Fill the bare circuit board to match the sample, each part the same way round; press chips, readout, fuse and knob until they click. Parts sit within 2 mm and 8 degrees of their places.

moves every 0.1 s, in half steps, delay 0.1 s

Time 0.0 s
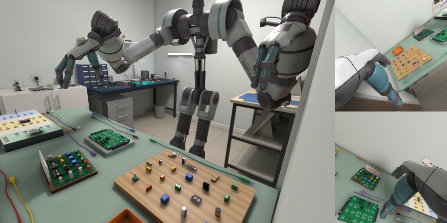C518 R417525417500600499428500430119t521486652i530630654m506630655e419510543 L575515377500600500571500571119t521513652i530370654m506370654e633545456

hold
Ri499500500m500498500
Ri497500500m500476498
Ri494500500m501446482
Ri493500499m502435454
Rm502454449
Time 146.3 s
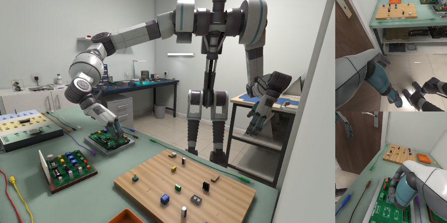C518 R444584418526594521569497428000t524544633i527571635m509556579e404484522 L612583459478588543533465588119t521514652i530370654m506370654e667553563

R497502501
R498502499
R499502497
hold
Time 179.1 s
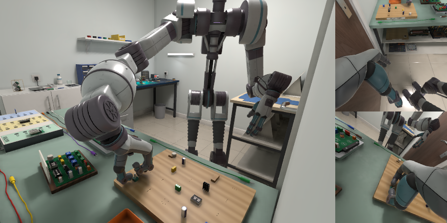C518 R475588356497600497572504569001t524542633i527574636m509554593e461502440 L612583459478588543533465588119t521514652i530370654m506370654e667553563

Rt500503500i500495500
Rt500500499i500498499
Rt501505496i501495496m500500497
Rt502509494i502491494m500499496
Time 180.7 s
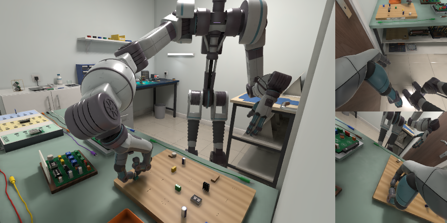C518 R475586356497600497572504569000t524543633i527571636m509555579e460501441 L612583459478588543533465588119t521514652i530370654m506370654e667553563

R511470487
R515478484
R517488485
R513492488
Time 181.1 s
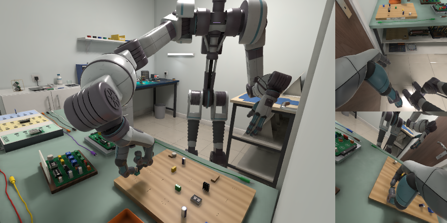C518 R478580353497600497572504569000t524543633i527571636m509556578e462499439 L612583459478588543533465588119t521514652i530370654m506370654e667553563

R507496492
hold
hold
hold
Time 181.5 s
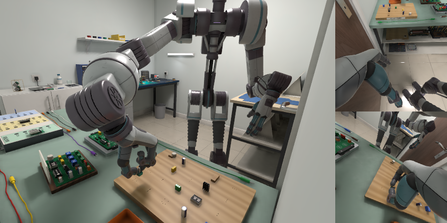C518 R479580352497600497572504569000t524543633i527571636m509556578e463499438 L612583459478588543533465588119t521514652i530370654m506370654e667553563

hold
hold
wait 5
R493494508500506500500
R482490519500514500500e454500529
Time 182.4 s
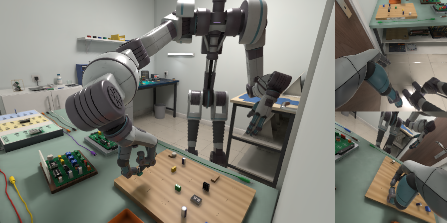C518 R479579352497600497573504569000t524543633i527571636m509556578e462499438 L612583459478588543533465588119t521514652i530370654m506370654e667553563

R466490538500524500500
R450494556500534500500
R432500576501546498500
R420500589501556498500
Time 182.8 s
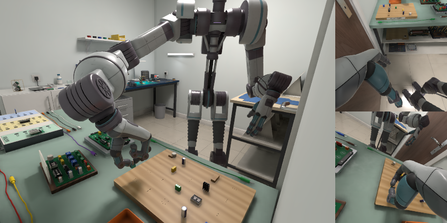C518 R470578362496600498586505550000t524543633i527571636m509556578e444501453 L612583459478588543533465588119t521514652i530370654m506370654e667553563

R410502598501562498500
R408502604501566498500e387490653
R405502607501566496500e394474656
R405500607501566496500
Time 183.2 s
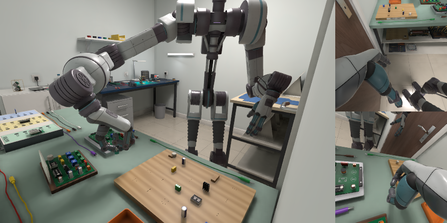C518 R451578383495600500600505508000t524543633i527571636m509556578e421500483 L612583459478588543533466588119t521514652i530370654m506370654e667553563

R407502608501566496500
R406500605501566496500
R405500607501566496500
R408502604501566496500
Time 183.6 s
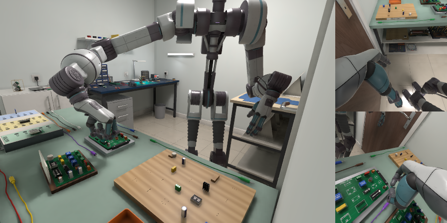C518 R432578404497600504593504463000t524543633i527571636m509556578e406488513 L612583459478588543533466588119t521514652i530370654m506370654e667553563

R420500591499558497500
R432502575499548497500
R450504556501536498500
R463508541500526500500
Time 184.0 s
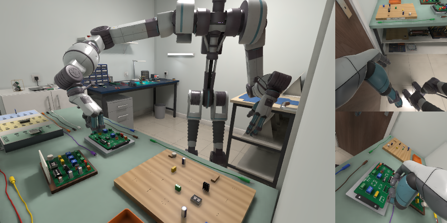C518 R418578420500600505574503433000t524543633i527571636m509556578e400470530 L612583459478588543533466588119t521514652i530370654m506370654e667553563

R477512525500516500500
R485512516500510500500
R493508508500506500500
R497502501
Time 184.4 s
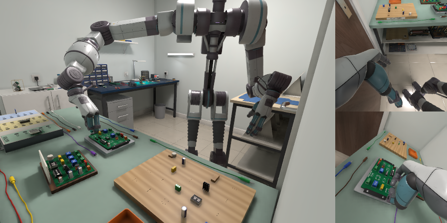C518 R415580424500600504568503427000t524543633i527571636m509556578e400466533 L612583459478588543533465588119t521514652i530370654m506370654e667553563

hold
hold
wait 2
R500498500
hold
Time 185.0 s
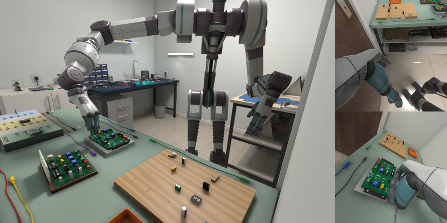C518 R415580424500600504568503426000t524543633i527571636m509556578e400466533 L612583459478588543533465588119t521514652i530370654m506370654e667553563

R500498500
hold
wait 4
R503506503
R507514505
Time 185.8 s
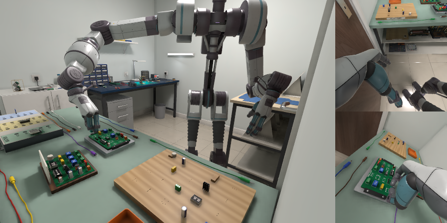C518 R415580424500600504568503426000t524543633i527571636m509556578e400466533 L612583459478588543533465588119t521514652i530370654m506370654e667553563

R507518505
R505518504
R501514503
R500512500
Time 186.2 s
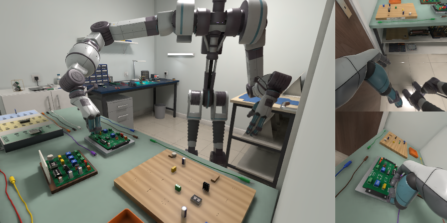C518 R416584425500600504568503426000t524543633i527571636m509556578e400468533 L612583459478588543533465588119t521514652i530370654m506370654e667553563

R500506500
R500504500
R500504500
R500506500
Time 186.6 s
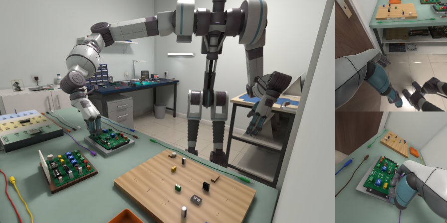C518 R416585425500600504568503426000t524543633i527571636m509556578e400469532 L612583459478588543533465588119t521514652i530370654m506370654e667553563

hold
hold
hold
R500502500
R500504500
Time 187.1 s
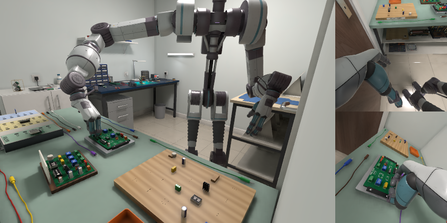C518 R416586425500600504568503426000t524543633i527571636m509556578e400469532 L612583459478588543533465588119t521514652i530370654m506370654e667553563

hold
hold
hold
R500502500t501505498i501495498
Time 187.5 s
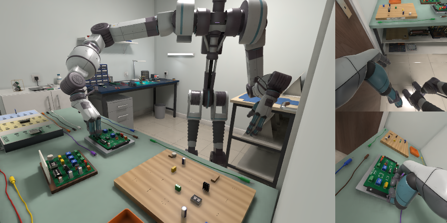C518 R416586425500600504568503426000t524543633i527572636m509556578e400470532 L612583459478588543533465588119t521514652i530370654m506370654e667553563

Rt500499500i500499500
Ri500501500
R500502500t500499500
Rt500498500i500502500
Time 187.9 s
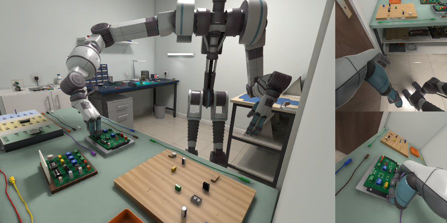C518 R416586425500600504568503426001t524542633i527572636m509556578e400470532 L612583459478588543533465588119t521514652i530370654m506370654e667553563

Rt500497500i499504500m500499502
Rt500498500m500499505
Rt500501500i500502500m500498509
R500496500t500501500m500499509
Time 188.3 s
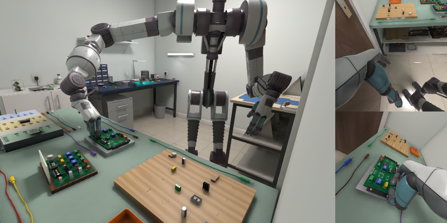C518 R416586425500600504568503426005t524540633i526576636m509555582e400470532 L612583459478588543533465588119t521514652i530370654m506370654e667553563

R500492500
R500480500m500500503
R503470499m500500503
R507464492500506500500
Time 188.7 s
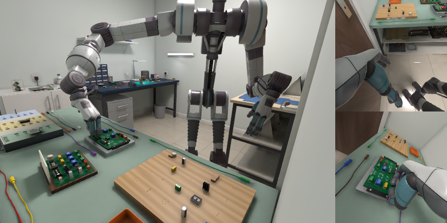C518 R416584425500600504568503426004t524541633i527576636m509554590e400467533 L612583459478588543533465588119t521514652i530370654m506370654e667553563

R517466483503512499500
R538476468504522495500m500500501
R557488452505530493500
R572498436503536493500e505530476
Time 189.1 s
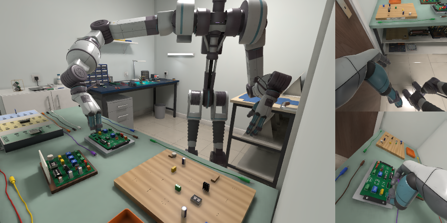C518 R422578420502600506559503419003t524541633i527576636m509554592e400467532 L612583459478588543533465588119t521514652i530370654m506370654e667553563

R579498430502540494500e507536471
R582498427500544494500e509542467
R583500429501544492500
R585502430501544492500e517566468
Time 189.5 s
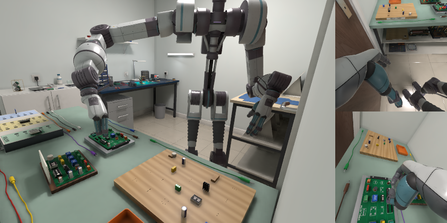C518 R438578406510599507534503406003t524541633i527576636m509554592e402476525 L612583459478588543533465588119t521514652i530370654m506370654e667553563

R587496424498546493500e526580467
R592502424498548493500
R591500420497548492500
R595502421497548492500
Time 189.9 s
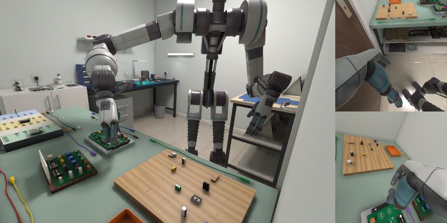C518 R456577391518598503502502400004t524541633i527576636m509554592e408493517 L612582459478588543533466588119t521514652i530370654m506370654e667553563

R596500419495550492500
R598500420495550492500
R598502420494550493500
R598500420494550493500
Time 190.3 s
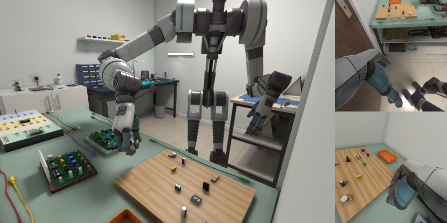C518 R476577374525597493468501405004t524541633i527576636m509554592e422516505 L612583459478588543533465588119t521514652i530370654m506370654e667553563

R599502423493550495500
R593502427493548495500e612586421
R582508438494542498500e603568428
R565510450496534499500e588550444
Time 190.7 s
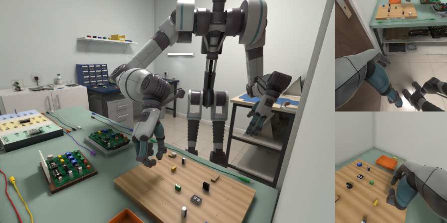C518 R495577358526595480438501421004t524541633i527576636m509554592e444533490 L612583459478588543533465588119t521514652i530370654m506370654e667553563

R547518467496524499500e570538463
R530520477496518500500e549526478
R514524491497512501500
R506518496499508502500
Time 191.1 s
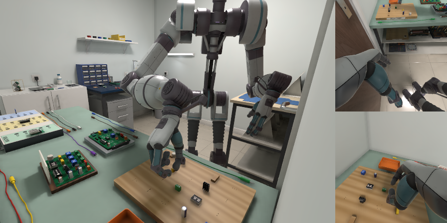C518 R504580351523594474426500432004t524541633i527576636m509554592e455539484 L612583459478588543533465588119t521514652i530370654m506370654e667553563

hold
hold
R497502501500500500500
hold
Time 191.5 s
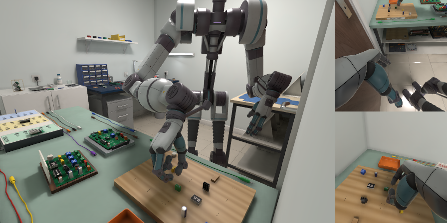C518 R504582350522594473425499434004t524541633i527576636m509554592e456540484 L612583459478588543533465588119t521514652i530370654m506370654e667553563

R500500500
hold
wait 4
R500502500
hold
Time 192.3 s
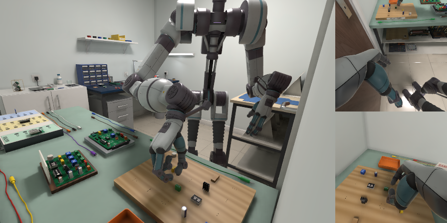C518 R504582350523594473425499434004t524541633i527576636m509554592e456540484 L612583459478588543533465588119t521514652i530370654m506370654e667553563

hold
hold
R507506488
R516512476500498500500
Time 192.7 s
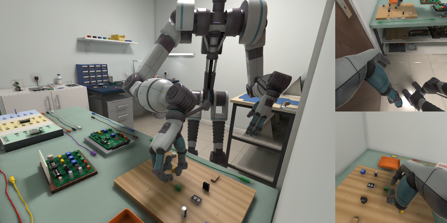C518 R504583350523594473425499434004t524541633i527576636m509554592e457540483 L612583459478588543533465588119t521514652i530370654m506370654e667553563

R518518477
R512518485
R504518495
R501516498
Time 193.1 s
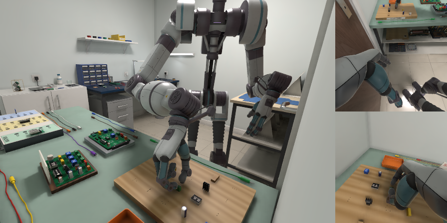C518 R507586346523594474425500433004t524541633i527576636m509554592e460541481 L612583459478588543533465588119t521514652i530370654m506370654e667553563

R500516500
R502514501t500502500i500498500
R502508501t500505500i500494500
R500506500
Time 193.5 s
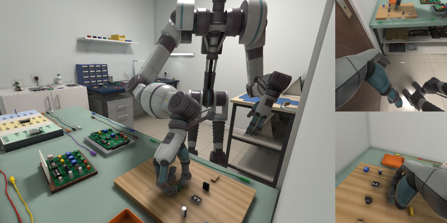C518 R507589346523594474425499433000t524543633i527573636m509554592e461542481 L612583459478588543533465588119t521514652i530370654m506370654e667553563

Rt500504500i500494500
Rt500500499i500498498
Rt501504497i501495496m500500498
Rt502508495i502492494m500499496
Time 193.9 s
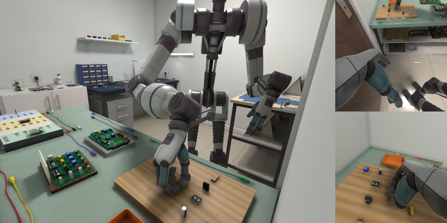C518 R507589346523594474425499433000t524545633i527570635m509554592e461542481 L612583459478588543533465588119t521514652i530370654m506370654e667553563

Rt501510495i502490495
Rm500500496
Rm500500496
Rm500500496
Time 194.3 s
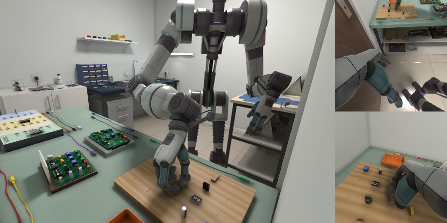C518 R507589346523594474425499433000t524545632i527570635m509553587e461542481 L612583459478588543533465588119t521514652i530370654m506370654e667553563

Rm500500496
hold
Rm500500496
R500498500
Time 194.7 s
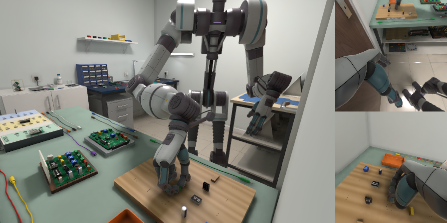C518 R507589346523594474425499433000t524545632i527570635m509553582e461542481 L612583459478588543533465588119t521514652i530370654m506370654e667553563

R500494500
R500488500m500502498
R500484500
R499472502
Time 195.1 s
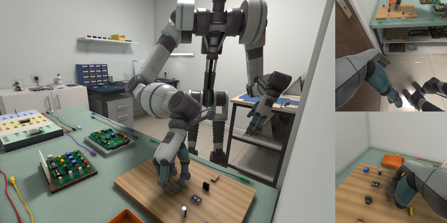C518 R507587346523594474425499433000t524545633i527570635m509555579e461541481 L612583459478588543533465588119t521514652i530370654m506370654e667553563

R495460507e484488496
R480454524e465484512
R460460549e447484537
R439478575e431484568
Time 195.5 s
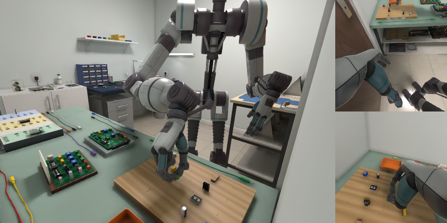C518 R503579351523594473425499433000t524545633i527570635m509555579e454539484 L613583459478588543533465588119t521514652i530370654m506370654e667553563

R423490592e421480587
R418498601e417472598
R416502600e418464601
R417502598e420454602
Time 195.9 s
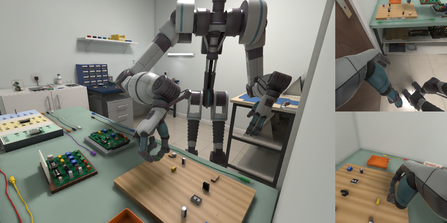C518 R487577370522594473425499434000t524545633i527570635m509555579e438534504 L612583459478588543533466588119t521514652i530370654m506370654e667553563

R418502601e422442603
R418500601500502500500e424432601
R418500601e426420598
R418504601e427406594
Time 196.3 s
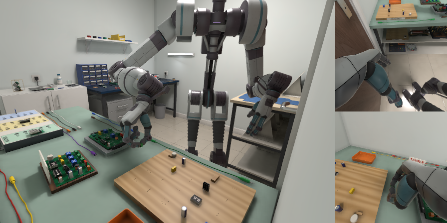C518 R471578391522594472425498434000t524545633i527570635m509555579e422520525 L612583459478588543533466588119t521514652i530370654m506370654e667553563

R417502598
R417500597
R422502596
R430500586
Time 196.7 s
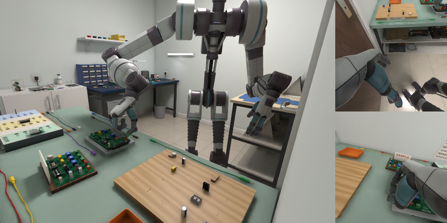C518 R454578411522594472425498434000t524545633i527570635m509555579e409497542 L612583459478588543533465588119t521514652i530370654m506370654e667553563

R437500574e456368524
R444502566502502501500e461364500
R448502561
R452498557
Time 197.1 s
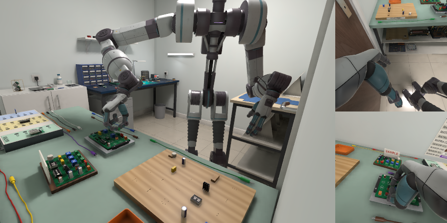C518 R443577425522593472425498434000t524545633i527570635m509555579e401469543 L612582459478588542533466588119t521514652i530370654m506370654e667553563

R460506553
R467506541
R474508528
R483510517
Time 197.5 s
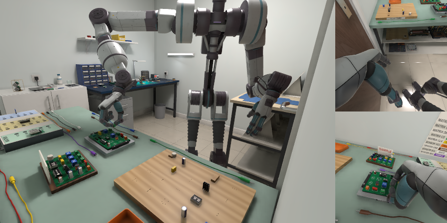C518 R436579434522594473425499434000t524545632i527570635m509555579e398448533 L612583459478588543533465588119t521514652i530370654m506370654e667553563

R493508508
R499504504
hold
hold
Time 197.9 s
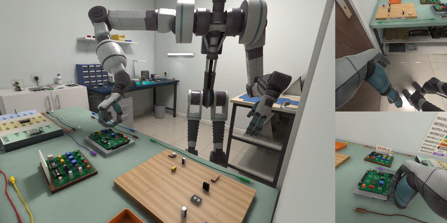C518 R435580435522594473425499434000t524545633i527570635m509555579e398448533 L612583459478588543533465588119t521514652i530370654m506370654e667553563

hold
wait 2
R500498500
hold
hold
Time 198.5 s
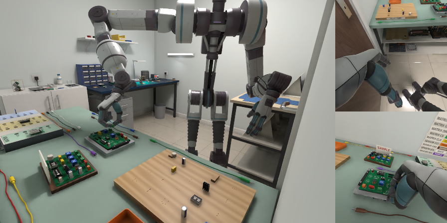C518 R435580435522594473425499434000t524545633i527570635m509555579e398448533 L612583459478588543533465588119t521514652i530370654m506370654e667553563

hold
hold
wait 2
R504510495
R509518493501498498500
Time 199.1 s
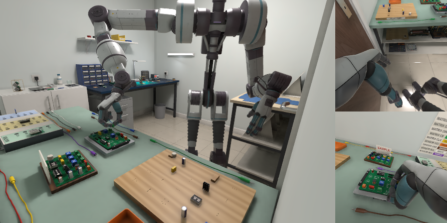C518 R435580435522594473425499434000t524545633i527570635m509555579e398450534 L612583459478588543533465588119t521514652i530370654m506370654e667553563

R508524495
R506520496
R503518497e504538519
R503514497e504526512
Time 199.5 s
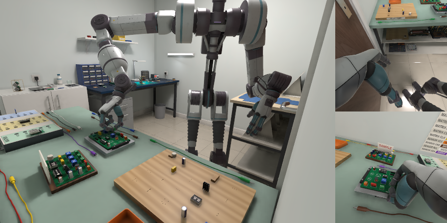C518 R436585434523594474425500434000t524545633i527570635m509555579e399459540 L612583459478588543533465588119t521514652i530370654m506370654e667553563

R501512498
R501504498
R499506502
R499506502
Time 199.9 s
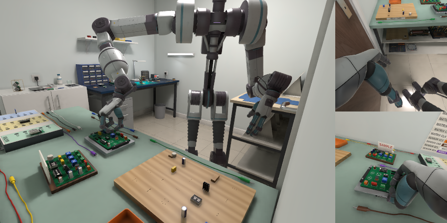C518 R437586434523594474425499434000t524545632i527570635m509555579e399462541 L612583459478588543533465588119t521514652i530370654m506370654e667553563

hold
hold
hold
R500502500
hold
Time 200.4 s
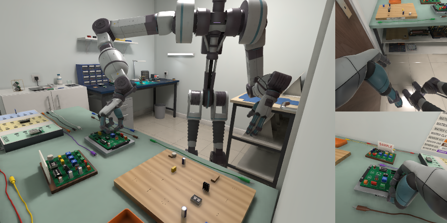C518 R436587434523594474425499434000t524545632i527570635m509555579e400463541 L612583459478588543533465588119t521514652i530370654m506370654e667553563

hold
hold
R500502500t501505498i501495498
Rt500501500i500499500
Rt500499500i500501500
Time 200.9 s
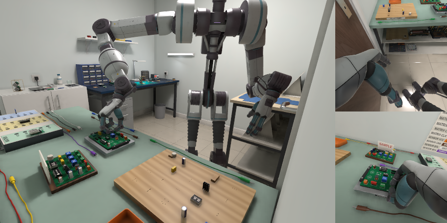C518 R436587434523594474425499434000t524545633i527570635m509555579e400464542 L612583459478588543533465588119t521514652i530370654m506370654e667553563

hold
Rt500499500i500501500
Rt500498500i500502500
Rt500497500i499503500
